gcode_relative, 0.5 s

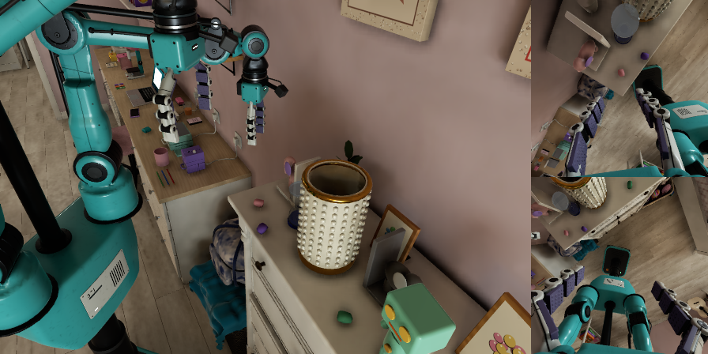R 430 26 475, 0 0 -100, 0 -100 0, 116. L 430 379 267, 0 0 -100, 1 -100 0, 61. Camera 733 -480 779, -25 77 -59, 95 30 0

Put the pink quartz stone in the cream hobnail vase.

T2 G91 G1 X4.2 Y-9.6 Z-117.4 A0.0 B0.1 C0.5 S60.8
